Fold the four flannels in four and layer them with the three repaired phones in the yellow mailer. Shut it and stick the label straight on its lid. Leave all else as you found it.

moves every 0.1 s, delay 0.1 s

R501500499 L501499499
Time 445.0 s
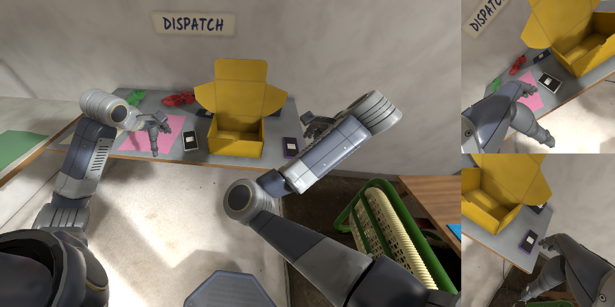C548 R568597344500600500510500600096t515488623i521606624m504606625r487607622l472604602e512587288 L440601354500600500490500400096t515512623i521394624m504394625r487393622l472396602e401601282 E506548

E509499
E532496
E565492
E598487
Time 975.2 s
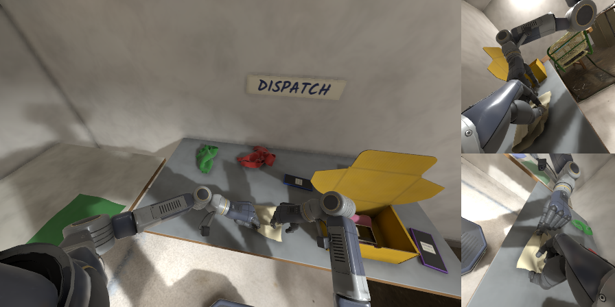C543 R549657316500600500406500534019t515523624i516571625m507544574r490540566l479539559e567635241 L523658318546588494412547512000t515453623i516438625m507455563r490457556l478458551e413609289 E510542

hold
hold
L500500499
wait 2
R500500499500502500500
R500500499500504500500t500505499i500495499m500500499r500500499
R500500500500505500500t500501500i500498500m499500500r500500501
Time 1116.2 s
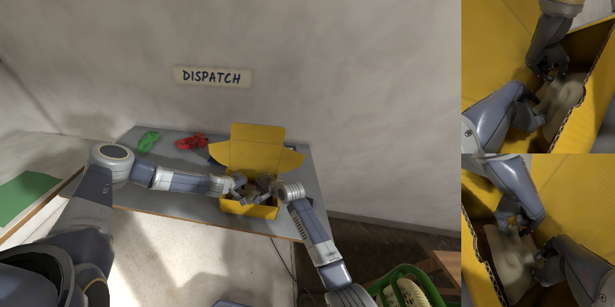C543 R535661360497599516464484592012t516529624i515570626m507543572r490540566l479539559e572630256 L512661361507599516437516424012t516471624i515432625m506456573r490460565l479461558e427573316 E510542

Rt498492500m500501502 Lt499509500i500501500
Rt498493501 Lr500500501
R500500499t499501500i500496499 Li500502500
Rt500510499i501490498m500500498r500500498l501501498 L500500499t499503501i500502500
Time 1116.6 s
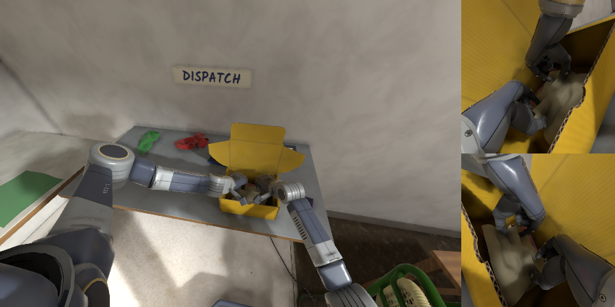C543 R535661360497599516464484592016t516525623i515568625m507544574r490540566l478539559e572630256 L512661361507599515437516424016t515475623i515432625m506456574r490460566l479461559e427573316 E510542

R500500499t501518496i503483495m500500497r500500497 Lt500491499i501510498m500500499r500500499l500500499
R500499499t501519495i503483494l501501497 L500499499t502481495i503518494m500500497r500500497l501500497
Rt500510497i501491497m500500497r500500497 Lt502477493i503521492
R500498499t500502500i500499500m500500497r500500497l500500498 L500499499t501487497i501510497m500500497r500500497
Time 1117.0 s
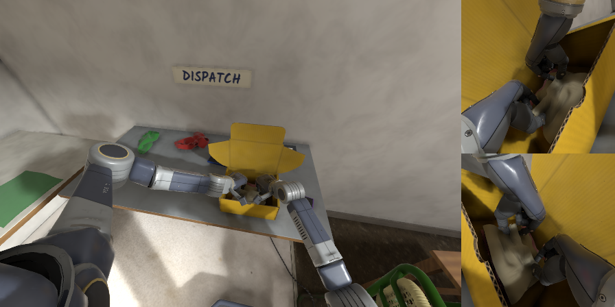C543 R535661360497599516464484592000t516538621i517555622m507544571r490540563l479540556e572630256 L512661361507599516437516424000t516462621i517446621m507456572r490460564l479461557e427573316 E510542

R500498499t499499501i499501501m500500497l500500498 Lt500498500i500501500m500500497r500500497l501500497
Rt499498501i499502501m500500497r500500497l500500498 Lt500501501i500499501m500500497
Rt499498501i499502501m500500497l500500498 L500499499t500502501i500498501m500500497r500500497
Rt500497501i500503501r500501498l500501499 Lt500503502i499497502m500500497r500500497l500499498
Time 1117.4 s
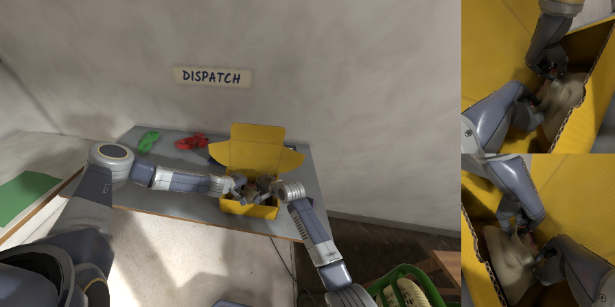C543 R535661360497599516464484592000t515537622i516557623m507544567r490540560l479540554e572630256 L512661361507599516437516424000t516463622i517444623m507456568r490460560l479461554e427573316 E510542

Rm499500500r500501500 L500499499r500499498l500499499
Rt500491502i499508502m499500508r500500507l500499506 Lt500502501i499498501r500498500
Rt500491501i499508501 Lm500500502r500499502l500500502
Rm500500506 Lm500500503
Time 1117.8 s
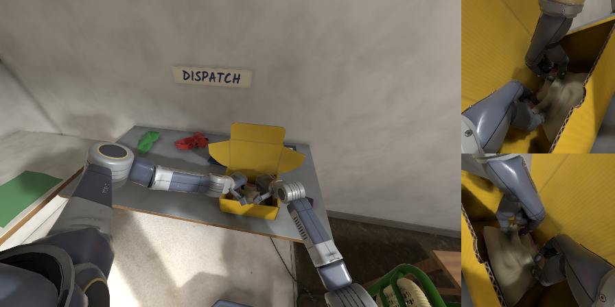C543 R535661360497599516464484592006t515532624i516563625m506544570r490540563l479540556e572630256 L512661361507599516437516424001t515465623i516441624m507456566r490459559l479460553e427573316 E510542

Lm500500504r499500503l500500503
Rt499497500 Lt500501501
Rt499495500i499503500 Li500499501r500500502
R500497499t499492501i499506501 L500496499t500503501i500497501m499500502l500501501
R500493499t500492501 L500493499t499508500i499492501r500500502l500500502e502491502
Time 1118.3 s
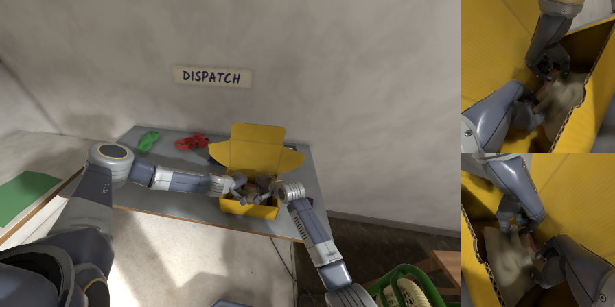C543 R535661360497599516464484592014t515526624i515567625m506544574r490540566l478539559e572630256 L512661361507599516437516424003t515466624i516440625m507456570r490459563l479460557e427573316 E510542

R500487498i500503500 L500488498t499511500i499489500m500500502l500500502e500486502
R500483498t501500500 L500484497t500510500i499490500m500500502r500500502e500483502
R500480497t500502500 L500480497m500500502
R500476496 L499476497r500501501l501501501
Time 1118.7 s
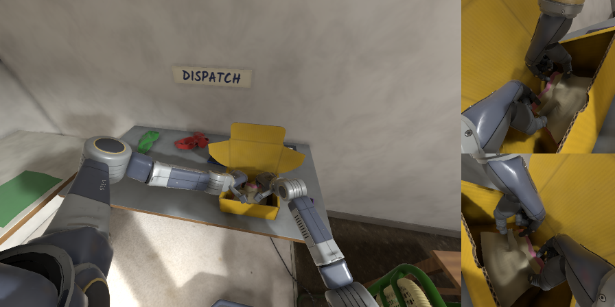C543 R535656360497599516464484592024t515519625i515572625m506544574r490540566l478539559e572629257 L512656361507599516437516424018t515476624i515430625m506456573r490459565l478460559e427568317 E510542

R500473495500500501500 L499473496500500499500m500500501r500501501
R500470494 L498471495
R500469493500499501500 L498470493499501500500e500469498
R501470492499499501500 L497471493499501500500e501467497
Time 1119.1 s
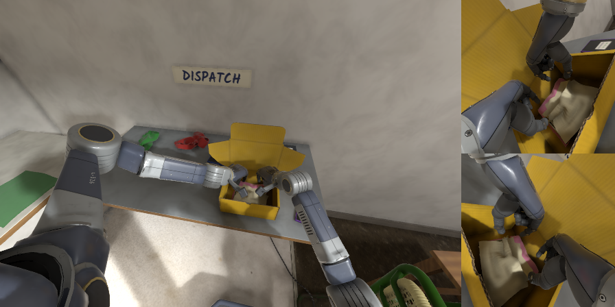C543 R535644358496599517464483592022t515521625i515572625m506544574r490540566l478539559e573628259 L512645359508598516437517424021t515479624i515428625m506456574r490460566l479461560e425558316 E510542

R502475492499498501500e509493509 L496474492500500499500e496474495
R504480491499496501500 L494477491500499498500
R509484490498493500500 L488480491500498498500
R516485488497490500500 L481481491501497498500
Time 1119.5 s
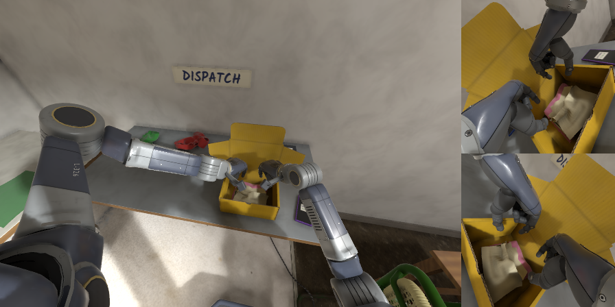C543 R536634355494599515461484591022t515521625i515572625m506544574r490540566l478539559e576626262 L510633356509598515437518424022t515479624i515428625m506456574r490460566l479461560e422547314 E510542

R522487487497488500500 L475483490502497498500
R528488487497488501500 L471485490502497498500
R531491487497488501500 L468487489501496497500
R532494488497487500500 L467489489501496497500e462510472
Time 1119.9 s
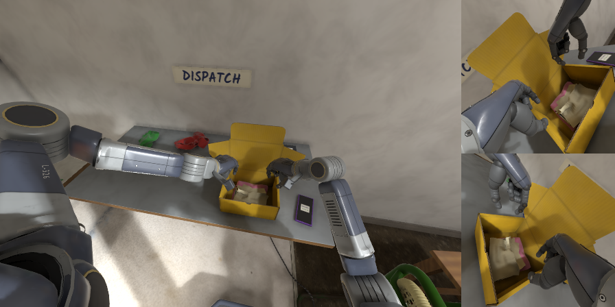C543 R545628350492599510446487583022t515521625i515572625m506544574r490540566l478539559e582623262 L499626353512598518441521422022t515479624i515428625m506456574r490460566l479461560e411543306 E510542

R530498489497486499500 L468492489502497498500e462519470
R529501491498486498500 L469495488502497498500
R529505492499485497500 L469496488502497499500
R530508492499485496500 L470496487502497499500
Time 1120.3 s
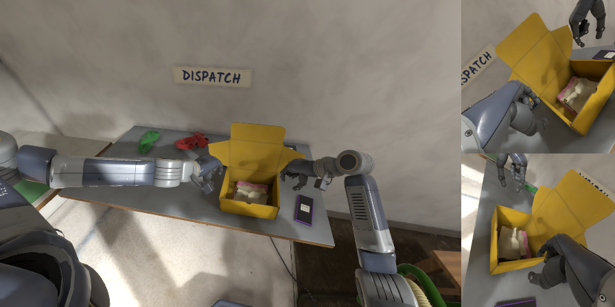C543 R560627345492600504428491569022t515521625i515572625m506544574r490540566l478539559e590619263 L484622347515597522447526419022t515479624i515428625m506456574r490460566l479461560e392549289 E510542

R531511493499485496500 L470496487502498499500
R530513493498486497500 L470497487502498499500
R528514493499487497500 L472498488501497499500
R524514494499489497500 L476499489501498499500
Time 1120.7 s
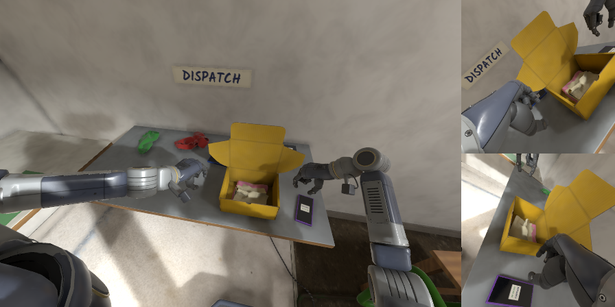C543 R574632342497600501414496551022t515521625i515572625m506544574r490540566l478539559e594616263 L470620342515596525451530418022t515479624i515428625m506456574r490460566l479461560e383549273 E510542

R519512496499491497500 L481500491501498500500
R514509497500494498500 L486500493
R508505498500497499500 L492499496
R503502498 L497499498500500499500
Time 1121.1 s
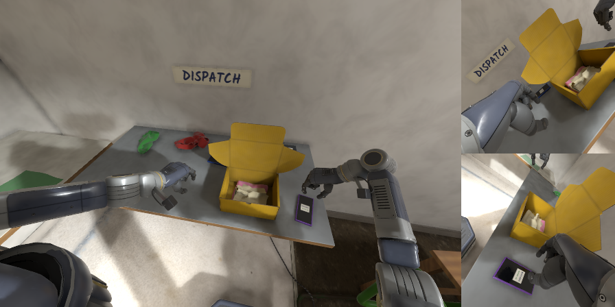C543 R581637341500600501409500541022t515521625i515572625m506544574r490540566l478539559e597614264 L463620339515595527453531417022t515479624i515428625m506456574r490460566l479461560e381548265 E510542

hold
hold
hold
hold
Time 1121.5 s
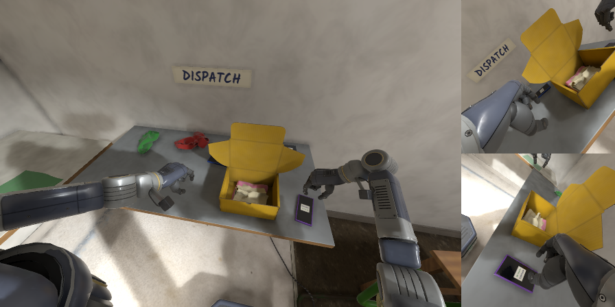C543 R582637340500600500409500540022t515521625i515572625m506544574r490540566l478539559e596614263 L462620339516595527453531417022t515479624i515428625m506456574r490460566l479461560e381549265 E510542

Ri500501501
Rt500494501i500508502m500501506r500499503
Rt500483501i501518501m498510530r499498518l501497510
Rt500473500i504526500m497537548r497519546l500505533
Rt500473497i505525497m498559542r496555552l496534548
Ri505516498m500546523r498560537l491563534
